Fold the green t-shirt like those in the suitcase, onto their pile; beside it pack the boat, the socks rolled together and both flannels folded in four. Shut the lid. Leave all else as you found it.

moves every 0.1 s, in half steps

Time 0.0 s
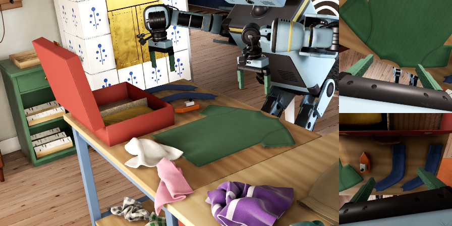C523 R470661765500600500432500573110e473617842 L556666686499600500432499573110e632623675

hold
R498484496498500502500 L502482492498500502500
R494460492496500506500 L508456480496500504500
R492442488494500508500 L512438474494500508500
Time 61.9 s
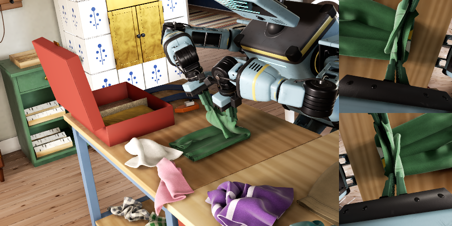C523 R514676671532594491416524450007e485621753 L529676645508594533584476549005e588639583

B504500500
hold
B501500501
hold
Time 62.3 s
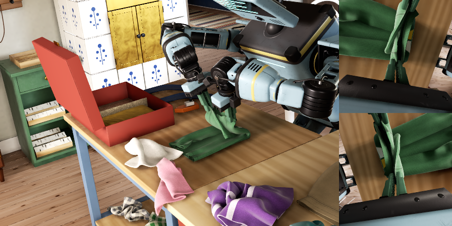C523 R513676671532594491417524450007e484621752 L529676644507594533584476550005e587639582

hold
hold
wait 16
R492500496502502498500 L490500494500502498500
R484502490502504496500 L482500488502504496500
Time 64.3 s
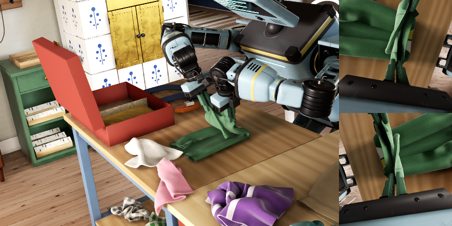C523 R512676670533594491416525451007e484621752 L527675644509594533584475549005e586639583

R476504486502502494500 L476504484504502494500
R474504484504500494500 L474504482504500494500
R472504482504500494500 L470506482502500494500
R468506480504500494500 L468506482502500494495
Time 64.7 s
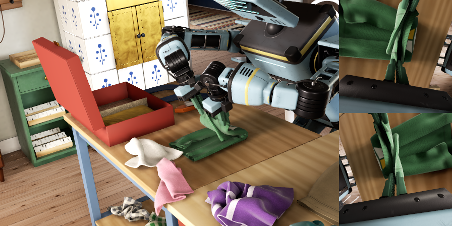C523 R506677667537593493417530452007e484624748 L521677640513593535583470547005e582640585

R466508480504500494500 L466508480504500494500
R466510478504500492500e504508470 L466510478504500494500
R464512478504500492500 L464512478504500492500
R462512478504500492500 L462514476504500492500
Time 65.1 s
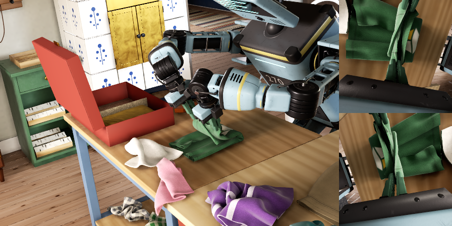C523 R498680662543590497419536453006e485627742 L514679635518590538581464546003e577642589

R460516476506500492500 L462518476504500492500
R462518476506500492500 L464520478504500492500
R468520478504500494500 L466520480504500492500e466500530
R470520482504500494500 L470520482504500492500e470500530
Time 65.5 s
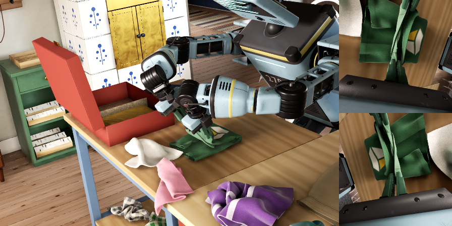C523 R491683657548588500422543455006e488632732 L506683631524588542578457545003e570643595

R474522486504500494500 L474518484504500494500e472504528
R478522488504500494500 L478522486502500494500e474506528
R482520488 L482520488502500496500
R484518488502500498500 L484518490502500496500
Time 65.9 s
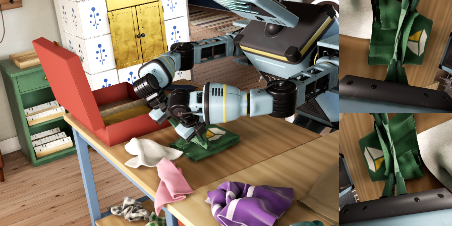C523 R486688655552586502424547456006e492636723 L502687628527586544577453544003e564644601

R488518492502500496500 L488518492502500496500
R490518494502502496500 L490518494502500496500
R492516496 L494516496
R494512496502500500500 L496514498500500498500
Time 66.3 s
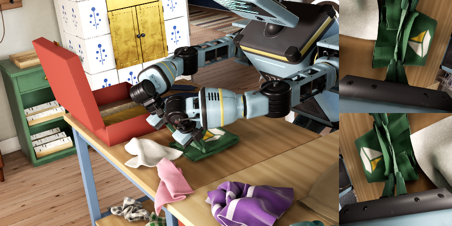C523 R484691653554584502424549457006e495640718 L499690627530584545576450543003e561646606

R496508498 L496508498
L498504498
hold
hold
R504496502500500498507 L504496502500500500511
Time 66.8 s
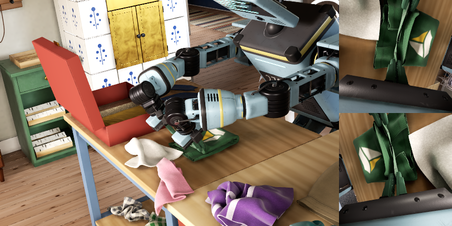C523 R484692653554584503425550457007e497641716 L499692627530584545575450543003e560646607

R506494504500500498521 L506494504500500500524
R506492504 L508492504
R508492504500500500514 L508492504500500500515
R508494504 L508492504
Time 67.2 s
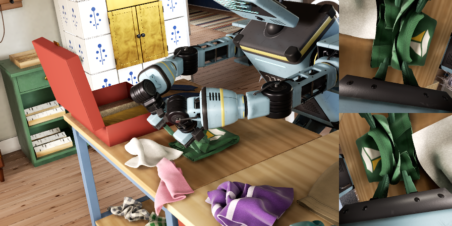C523 R485691654554584503425550457041e495640718 L501690627530584545575450543040e562646604

R508494506500500500514 L508492506502500500515
R508494504 L508492506
R506494504 L508492504500500500500
R504496502
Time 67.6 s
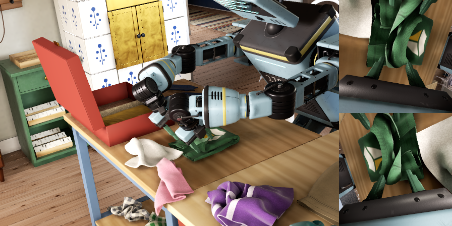C523 R487690655554584503425550457055e493639721 L502689628530584545575450543055e563646602

L502498502
hold
hold
hold
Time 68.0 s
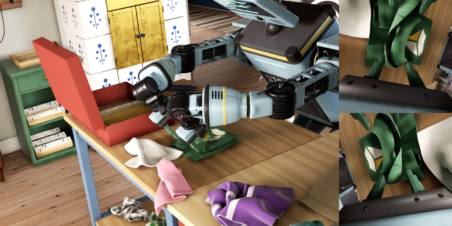C523 R487689655554584503425550457055e493639722 L503688629530584545575450543055e564646602

R506500502494498514500 L504500502492500512500
R512498506488498526500e468466558 L508500506484500522500
R514496510486500532500e469458566 L512496508480500528500e544486454
R514496508486500530500e478462558 L512496510480502528500e544484460
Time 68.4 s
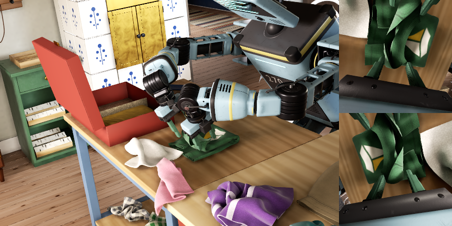C523 R489689656538593497418532453055e488633731 L504688630516593534582469548055e570644595

R510496506484500530500e484466550 L510496508480502528500e540486466
R510498506484498530500e488468544 L510500506480500528500e536490470
R508502504484500530500 L506504504482500528500
R504510502484500530500 L504510502484500528500
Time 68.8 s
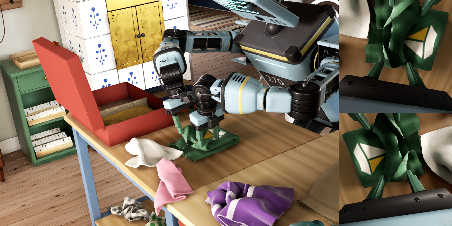C523 R491689657516598485413506451055e485626741 L506688631495598521586494550055e578642588

R498512500484500530500 L500510500484500528500
R498512500484500528500 L500512500484500528500
R500510500484500528500 L500512500482500530500
R498508500484500528500 L498510500484500528500
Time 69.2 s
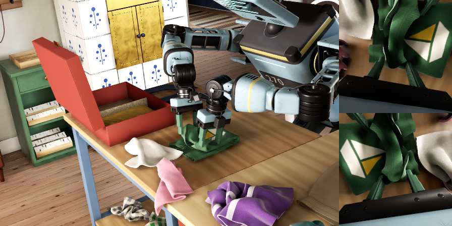C523 R491691657494596473415482451055e485623747 L506691631474596508585519549055e584643584

R490504494488500520500e502484508 L490504494488502520500
R480500488492500512500 L480500488494502512500e500494500
R474498486494500508500 L474498484496500508500
R474498484496500508500 L474498484496500508500
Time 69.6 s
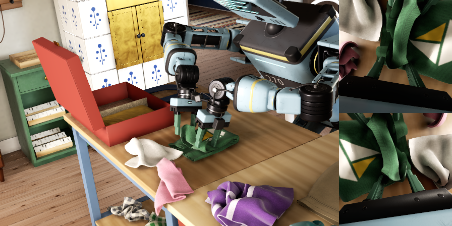C523 R487691655485593467417471453055e485621747 L502691629465594504583529548055e586643583

R474498486496500508500 L476498486496500508500
R476498486496500508500 L476498486494500508500
R474498486496500508500 L474498486494500508500
R474500484496500508500 L474498486496500508500
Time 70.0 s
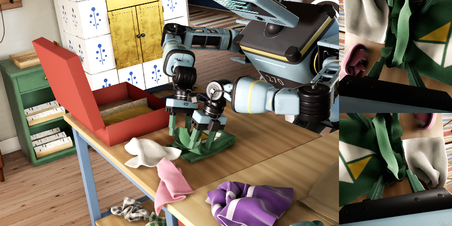C523 R482691652480591465419464454055e485621746 L496690626459591500581536546055e584643584

R474500484494500508500 L474498484496500508500
R474498484496500506500 L474500484496500506500
R472498486496500506500 L474500484496500506500
R474500486496500506500e502500492 L474500484496500506500
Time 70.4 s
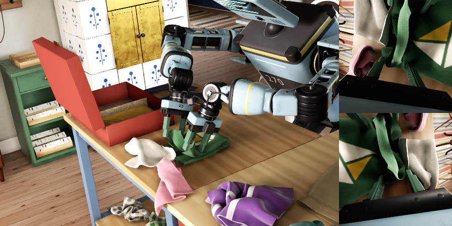C523 R476691649476590462421460455055e485623744 L491690623456590498580540545055e583644585

R474500484496500506500e504496488 L474500484496500506500
R474498484496500508500e502502492 L474500486496500506500
R474500486496500508500e500508494 L474500484496500508500
R476498486e502502494 L474496486
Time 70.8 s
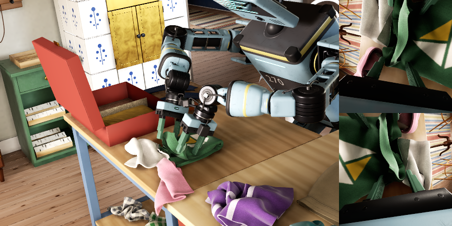C523 R470691645471587460423454456055e486623743 L485690619451587496577546544055e581644586

R484484490e504492494 L486484490
R496470496500500498500e504488500 L496470498502500500500e496482502
R502462500502500498500 L500464500502500498500
R502460502502500496500 L500462500502500496500
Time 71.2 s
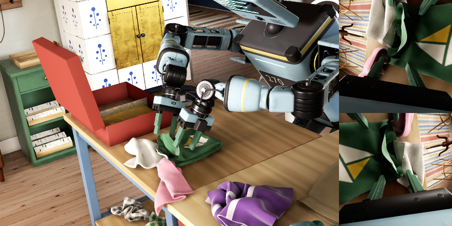C523 R469684644472587460422455455055e486621742 L484684618452587496578545544055e580641586

R502466502 L502466502502500494500
R500466500502500496500 L500466502502500496500
R500478500 L500478500
hold
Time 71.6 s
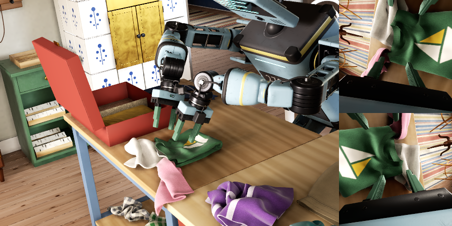C523 R469679645474589461421458455055e487619742 L484678619454589497579543545055e579638587

hold
hold
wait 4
R518500508502500496500 L516498512504500496500
R534498516504500492500 L530496524506500492500
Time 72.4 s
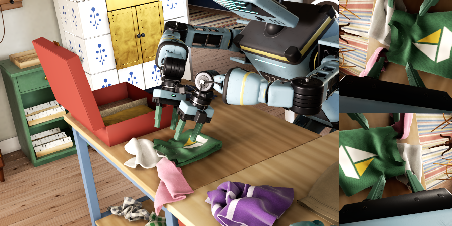C523 R472679645476589462421460454055e487619743 L486678620455589499579540546055e580638587

R540496520504500490500 L536496528506500492500
R540498520502498490500e498492514 L536496528506500492500
R542498520502498488500e500488512 L536498528508500492500
R540498520504500488500 L534498526508502492500e510494494
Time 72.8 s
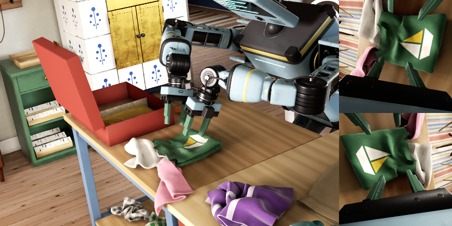C523 R481678650484592464418467453055e487617746 L494677626461592504582533547055e582638585

R540500520504500490500 L536500526508502492500e510494494
R540502518504498490500 L536502528508500492500
R538508520506498490500 L536508526506500490500
R536512522506500488500 L534512524506500488500
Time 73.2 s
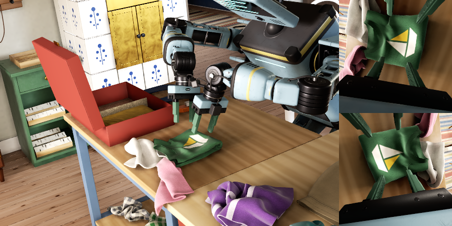C523 R489679654491594467416475451055e486616748 L502678632467594508584525548055e584637584

R536518522506500488500 L534518522506500488500
R536522522506500490500 L536520522508500490500
R536522522506500490500 L536520522508500490500
R532518520506500490500 L532518522506500490500
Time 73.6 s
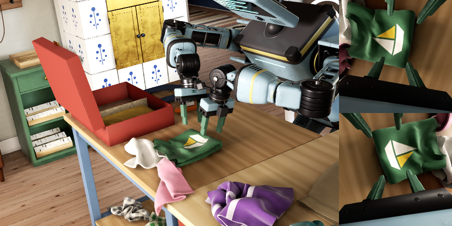C523 R497683659498596471414483451055e485618750 L510682636474596513585516550055e585640583

R520512514504500492500 L520512514
hold
hold
hold
R498508498 L498510502
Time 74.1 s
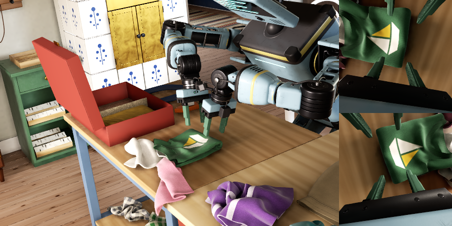C523 R498684660501596472414486451055e485619751 L511683637476596514586514550055e586640583

R496518498e500502496 L496518504
R494524500 L494522506
R492522500 L494522506
R494522500 L496524506
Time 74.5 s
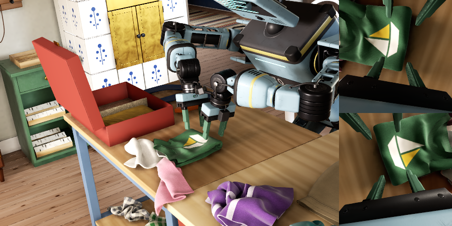C523 R497689660501596472414486451055e485620750 L510688639476596514586514550055e585643584

R494522500 L494522504
R494522500 L494520506e496504502
R494520498 L496520506e496502502
R496516498 L498516502
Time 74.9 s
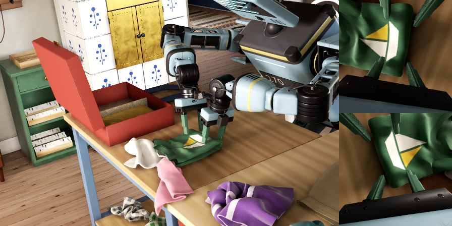C523 R496693660501596472414486451055e484623750 L509692640476596514586514550055e584644584

R500512500 L500512500
R500510500 L500510500
R500510500 L500510500
R500510500 L500510500
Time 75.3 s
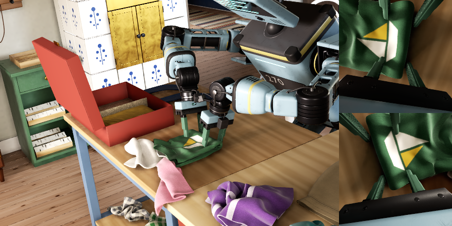C523 R496695660501596472414486451055e484625749 L509695640476596514586515550055e584645584

R500510500 L500510500
R500510500 L500510500
R500510500 L500510500
hold
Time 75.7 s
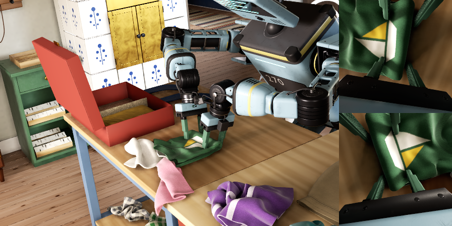C523 R496697660501596472414486451055e484626749 L509697640476596514586515550055e584646585

L500504500
R500502500
hold
R500502500500500500495 L500504500500500498494
hold
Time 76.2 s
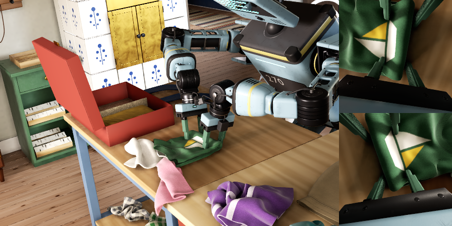C523 R496698660500596472414486451050e484626749 L509697640476596514586514550049e583646585

R498502500 L498504498
hold
hold
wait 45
R500502498502500500494 L500502500500500500494
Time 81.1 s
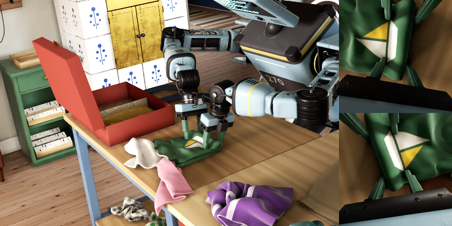C523 R496698660500596472414486451050e484626749 L509697640476596514586514550049e583646585

hold
hold
L500504500
R500502500500500500494 L500504500502500498495
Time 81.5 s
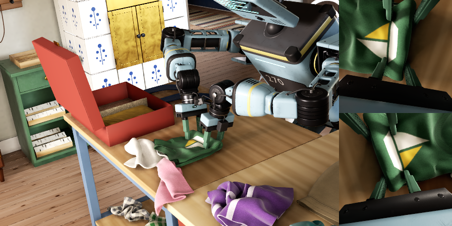C523 R496698659500596472414486451039e484626749 L509697640476596514586515550039e583646585

R498502500
R498502500 L500504500
hold
hold
R500502500500500498495 L500504500500500500494
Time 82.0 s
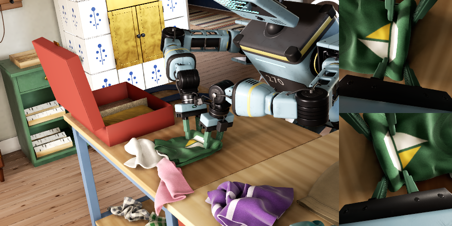C523 R496698659500596472414486451038e484626749 L508697640476596514586514550039e583646585

R498502498
hold
hold
R500502500500500500494 L500504498500500498494
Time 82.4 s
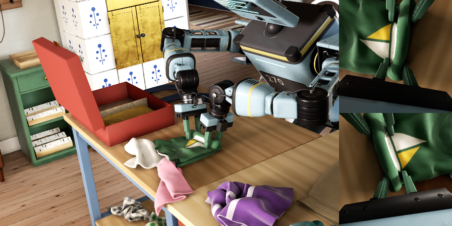C523 R495698659501596472414486451034e484626749 L508697640475596514586515550033e583647585

R498502500
hold
R498504498500500500494 L500504500500500498494
hold
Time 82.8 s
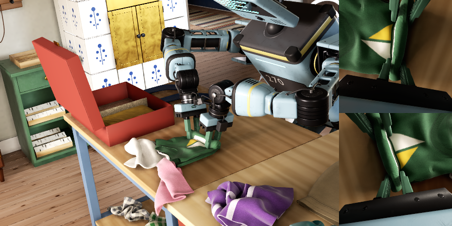C523 R495698659500596472414486450024e484626749 L508697639476596514586515550023e583646585

L500504498
R498502500502500500494 L500504498500500500494
hold
L500506500
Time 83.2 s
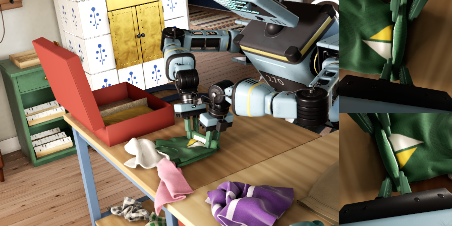C523 R495698659500596472414486450019e484626748 L508697639475596514586515549018e583646585

R498504500500502498493 L500506500502500498493
hold
R498506500500500500492 L500506498500500498493
R496506498500500500492 L498506498500500498493
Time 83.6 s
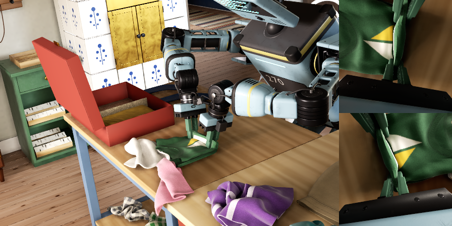C523 R495697659500596472414486451012e484626749 L508696639475596514586515550011e583646585

R496506498502500500494 L498506498500500498495
R498506498502500500494 L500506498500500498495
R498508500500500500495 L502506498500500498495
hold
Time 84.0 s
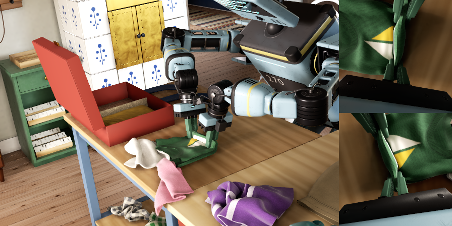C523 R494697659500596472414486451010e484626749 L507696639475596514586515549009e583646585

hold
hold
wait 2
R500498500e502490498 L502500498e500500500
R502490500 L502492498498500500500e502492498
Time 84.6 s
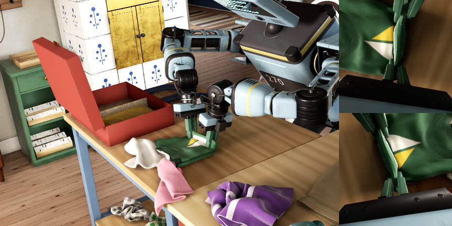C523 R494697659500596472414485451010e484625749 L507696639476596514586514550008e583646585

R502486500500500502500 L504486500
R502480502 L504482502498500502500
R502474502498500502500 L502476502
R502472502498500504500 L502472500498500502500
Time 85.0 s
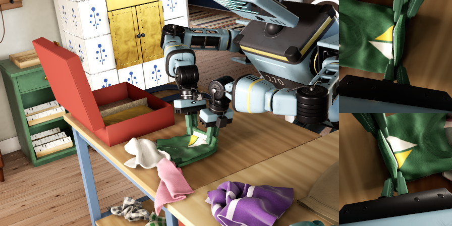C523 R495693659499596471414484451010e484623749 L508692639474596513585516549008e583644585

R500468502 L502468500498500504500
R500464500498500504500 L502464500498500504500
R500460500498500504500 L500460500498500504500
R500456500498500504500 L500456500498500504500
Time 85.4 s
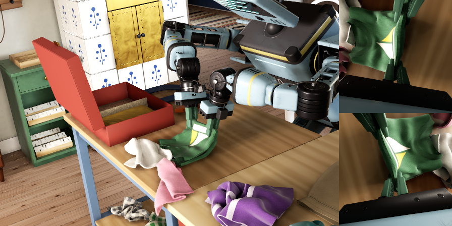C523 R495687659496595470415481451010e485619751 L508686639472595512585519549008e584641584

R500450500496500506500e508468508 L500450500496500504500
R500446500496500506500e510464508 L500446500496502504500
R498440500496500506500 L496440498496502506500
R496434498496500506500 L494434496496500506500e502460502
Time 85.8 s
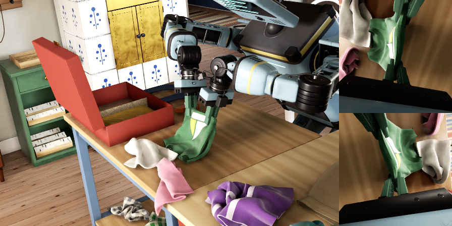C523 R495674659492594467416476451010e487612753 L508673639468594509584524548008e584635584

R494428496496500506500 L492428496496500506500
R494426496496502508500 L492426496496500508500
R494426496496500508500 L492428496496500508500
R494428496496500506500 L492430494496500506500
